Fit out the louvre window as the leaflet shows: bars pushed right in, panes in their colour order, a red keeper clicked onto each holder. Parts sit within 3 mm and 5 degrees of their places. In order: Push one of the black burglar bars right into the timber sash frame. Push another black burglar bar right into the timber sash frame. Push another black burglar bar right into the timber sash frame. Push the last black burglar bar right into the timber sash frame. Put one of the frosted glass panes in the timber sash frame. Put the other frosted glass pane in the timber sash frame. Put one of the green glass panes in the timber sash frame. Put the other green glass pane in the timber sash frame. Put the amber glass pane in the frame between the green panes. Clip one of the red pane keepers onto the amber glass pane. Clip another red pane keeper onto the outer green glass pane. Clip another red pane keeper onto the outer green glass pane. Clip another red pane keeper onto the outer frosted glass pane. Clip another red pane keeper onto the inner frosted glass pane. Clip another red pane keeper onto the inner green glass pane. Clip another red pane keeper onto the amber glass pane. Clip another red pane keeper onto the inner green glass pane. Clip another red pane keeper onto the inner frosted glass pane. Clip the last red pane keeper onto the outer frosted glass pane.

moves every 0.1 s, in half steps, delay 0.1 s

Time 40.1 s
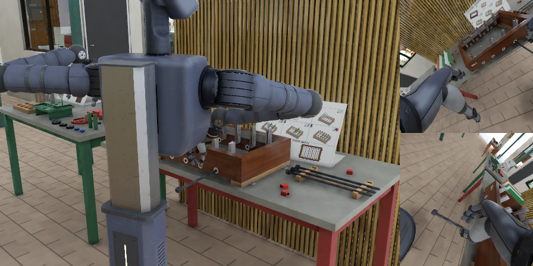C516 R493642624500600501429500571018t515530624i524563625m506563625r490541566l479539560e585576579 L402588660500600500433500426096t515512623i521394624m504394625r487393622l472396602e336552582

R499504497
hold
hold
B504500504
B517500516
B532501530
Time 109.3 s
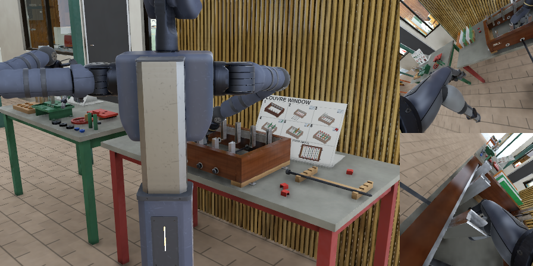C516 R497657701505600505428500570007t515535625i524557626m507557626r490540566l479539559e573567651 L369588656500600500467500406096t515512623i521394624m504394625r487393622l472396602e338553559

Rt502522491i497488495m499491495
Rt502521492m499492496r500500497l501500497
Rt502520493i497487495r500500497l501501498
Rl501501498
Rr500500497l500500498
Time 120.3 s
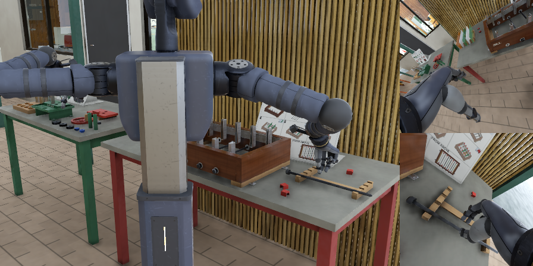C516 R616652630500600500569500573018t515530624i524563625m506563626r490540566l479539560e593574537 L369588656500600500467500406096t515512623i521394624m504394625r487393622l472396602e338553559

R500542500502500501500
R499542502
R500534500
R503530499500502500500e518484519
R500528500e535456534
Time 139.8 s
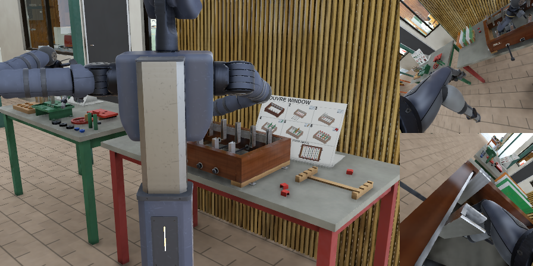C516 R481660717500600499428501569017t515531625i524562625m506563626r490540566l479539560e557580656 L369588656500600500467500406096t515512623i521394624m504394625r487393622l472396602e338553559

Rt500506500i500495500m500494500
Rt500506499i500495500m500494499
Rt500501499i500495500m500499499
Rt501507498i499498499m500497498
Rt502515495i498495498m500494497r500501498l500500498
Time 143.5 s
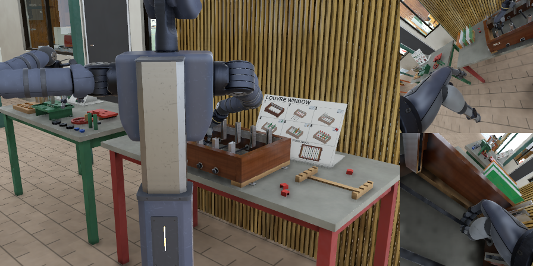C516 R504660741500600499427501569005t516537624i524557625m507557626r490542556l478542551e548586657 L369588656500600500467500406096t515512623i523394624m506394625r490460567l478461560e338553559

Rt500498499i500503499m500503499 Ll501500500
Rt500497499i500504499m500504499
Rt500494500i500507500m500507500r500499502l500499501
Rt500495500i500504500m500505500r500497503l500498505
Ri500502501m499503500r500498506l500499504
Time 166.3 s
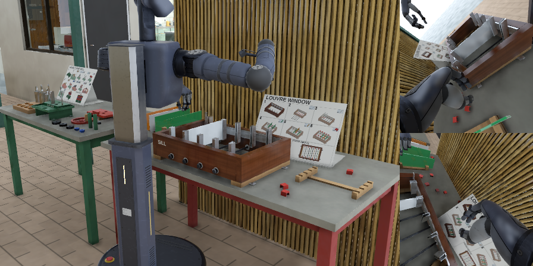C516 R568588722500600500516500599020t516529624i524564626m506565625r490540566l479539559e550561623 L472626794501600498429502571017t515470625i523438625m506437625r490460566l479461560e380567814

L457514599e472498494
L457514599502498501500e480500495
L456512601502496501500e490502498
L457512599e496498500
L457512599
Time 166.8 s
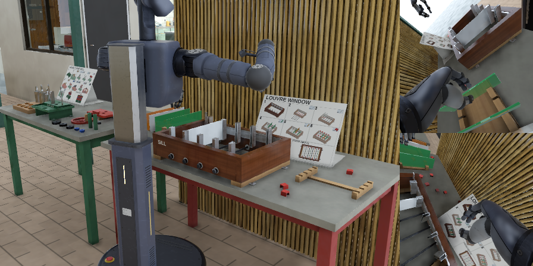C516 R568588722500600500516500599020t516529624i524564626m506565625r490540566l479539559e550560623 L460629821501600499428501569017t515470625i523438625m506437625r490460566l479461560e373568812

L457512599502498501500
L458514595
L468530575501498503500
L478542552
L491530524
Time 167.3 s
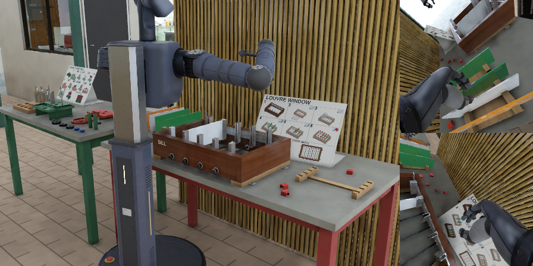C516 R568588722500600500516500599020t516529624i524564626m506565625r490540566l479539559e550561623 L449634845500600499427501568017t515470625i523438625m506437625r490460566l479461560e377570813

L497512507
hold
hold
hold
hold
L504522502
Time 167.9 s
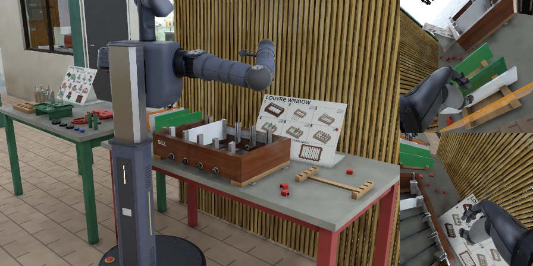C516 R568588722500600500516500599020t516529624i524564626m506565625r490540566l479539559e550561623 L449636847500600500427500568017t515470625i523438625m506437625r490460566l479461560e379572813

L503540503
L504546502
L502538501e510508498
L500522500
L497508501503498499500
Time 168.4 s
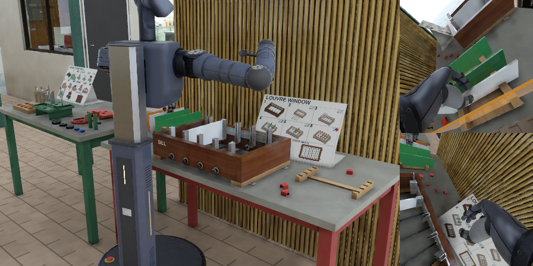C516 R568588722500600500516500599020t516529624i524564626m506565625r490540566l479539559e550561623 L449644847500600500427500568017t515470625i523438625m506437625r490460566l479461560e382575813

hold
L500502500500500500500t500494499i500503500m500504500
Li500504500m500505500
Lt500494500i500504500m500505500
Lt500496500i500505500m500505500
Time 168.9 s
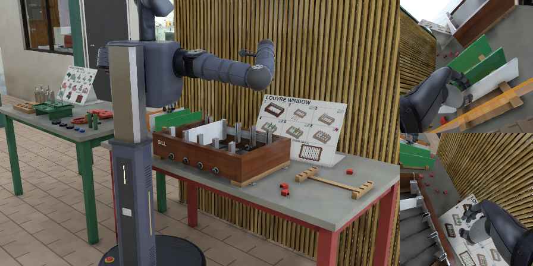C516 R568588722500600500516500599020t516529624i524564626m506565625r490540566l479539559e550561623 L449645847500600500426500568010t515466624i524440625m506440625r490460566l479461560e382575813

Lt500497500i500504500m500505500
Lt500496500i500505500m500505500
Lt500501500i500505500m501500500
Lt500498499i500503500m500501499
Lt501492498i499502499m500504498r500500499l500500499
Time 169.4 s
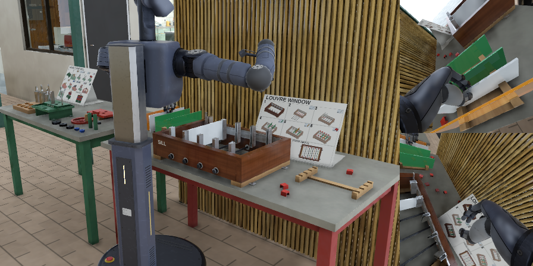C516 R568588722500600500516500599020t516529624i524564626m506565625r490540566l479539559e550561623 L449645847500600500426500568002t515463625i524446626m506445626r490460566l479461560e382575813

Lt501486495i499503497m499506497r500500497l500500497
Lt502484494i498505497m499507497l501500497
Lr500500497
Li499507498r500500497l501499498
Ll501500498
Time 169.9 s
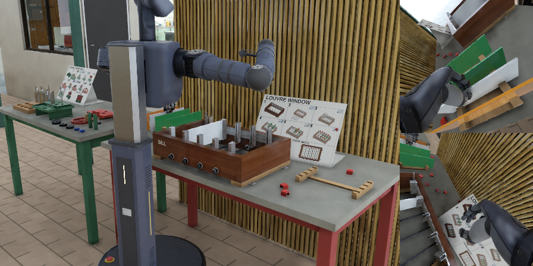C516 R568588722500600500516500599020t516529624i524564626m506565625r490540566l479539559e550561623 L449645847500600500426500568000t515461624i523446625m506446625r490460563l479461557e382575813

Lt501487495m500508496r500500497l500500498
L500494500l500500498
L500464500t501486495r500499497l500500498
L501426498
L503400488r500499498l500499498e472448507
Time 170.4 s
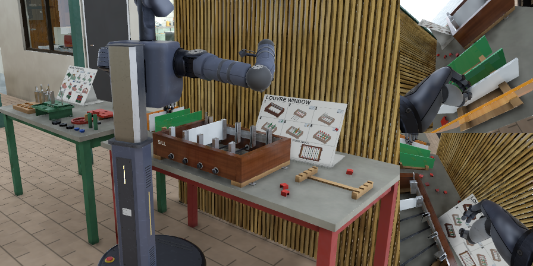C516 R568588722500600500516500599020t516529624i524564626m506565625r490540566l479539559e550561623 L449643847500600500426500568000t515462624i524446625m506446625r490460559l479460553e381574813

L507394475e468446503
L516406450e469454501
L526426428r500499499l500499499e467464496
L532450411499500497500e473474496
L534466401
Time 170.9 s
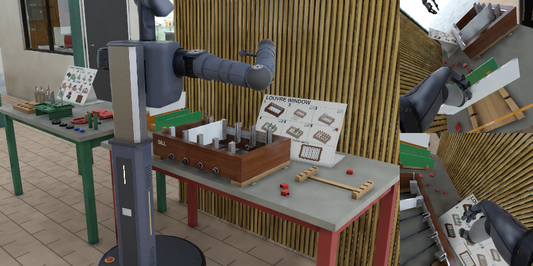C516 R568588722500600500516500599020t516529624i524564626m506565625r490540566l479539559e550561623 L453618837500600501426499568000t515462624i524446625m506446625r490459557l478459551e373563813

L534478397r499498499
L536480398
L537480396499500497500
L536480393e507482503
L535482395e519478507
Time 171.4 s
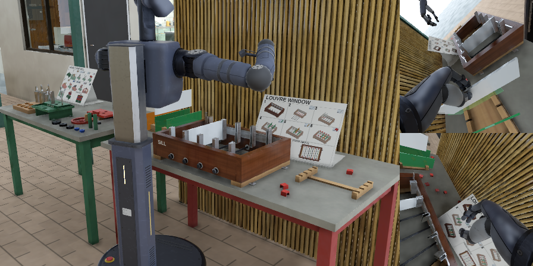C516 R568588722500600500516500599020t516529624i524564626m506565625r490540566l479539559e550561623 L463611810501600501426500568000t515462624i524446625m506446625r490457556l478458551e369560812

L535482395498502499500
L537480396
L537480396499500497500
L535482395
L535482395499500497500e565472508
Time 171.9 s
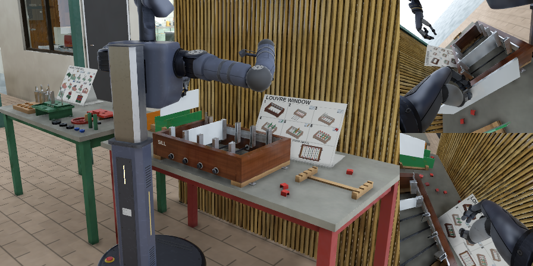C516 R568588722500600500516500599020t516529624i524564626m506565625r490540566l479539559e550561623 L473606781502600500427501568000t515462624i524446625m506446625r490457556l478458551e378556815

L535480395e570466506
Re502502501 L537480396499500497500e583466501
L535482395e590468495
L535484400499500497500e590466491
L527506418e581484487
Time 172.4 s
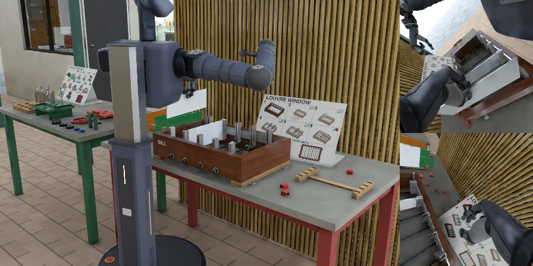C516 R568588722500600500516500599020t516529624i524564626m506565625r490540566l479539559e550561623 L483600753504600500427503568000t515462624i524446625m506446625r490457556l478458551e399548816

L518522442e558498489
L508520468t503486495i498506497e528502495
hold
Lt507486495
hold
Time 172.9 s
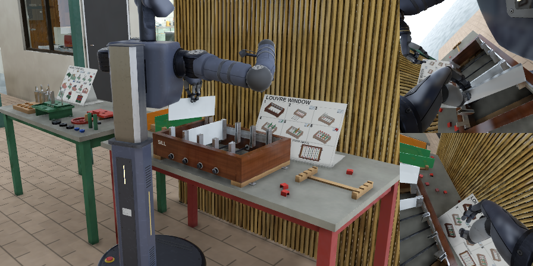C516 R568588722500600500516500599020t516529624i524564626m506565625r490540566l479539559e550561623 L488603740505600500427503568000t512462624i523448624m506445625r490457556l478458551e413547813

hold
hold
Lt508485495m499509495
hold
hold
L492504494503492497500
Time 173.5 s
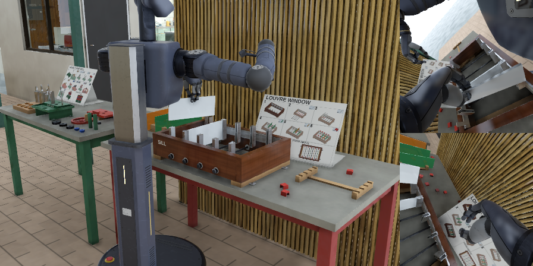C516 R568588722500600500516500599020t516529624i524564626m506565625r490540566l479539559e550561623 L488603740505600500427503568000t512462624i523448624m506445625r490457556l478458551e413547813

L489506491508482493500
L488506488510480493500t509485495i499504499
L488504488507484494500
L491502491504490495500
Lm499512494
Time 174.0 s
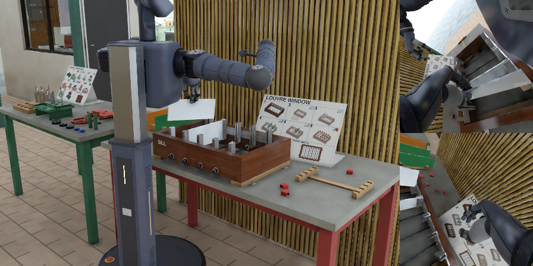C516 R568588722500600500516500599020t516529624i524564626m506565625r490540566l479539559e550561623 L487604738509599507419503559001t513462624i523448625m506444626r490457556l478458551e414546813

hold
hold
hold
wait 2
L492502494508490497500
L489504491517482492500
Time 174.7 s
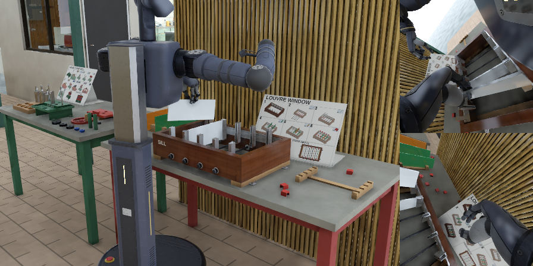C516 R568588722500600500516500599020t516529624i524564626m506565625r490540566l479539559e550561623 L486605738511599509418504557001t513462624i523448625m506444626r490457556l478458551e415546813

L488502488520480489500
L490502489518480489500t509485495i500502499m500514493
L491508491512486492500
L494514495
L495516497
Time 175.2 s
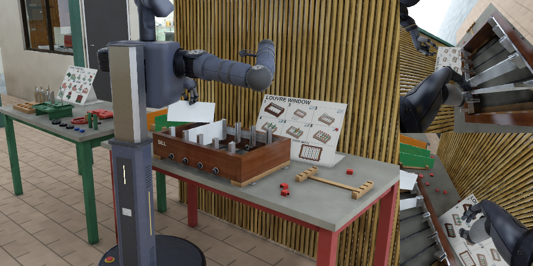C516 R568588722500600500516500599020t516529624i524564626m506565625r490540566l479539559e550561623 L485606737516595525411504545001t514462624i523449624m508443627r490457556l478458551e424547810

L494514499m497515492
L493510497
L494506495
L494508495
L496514498499500502500
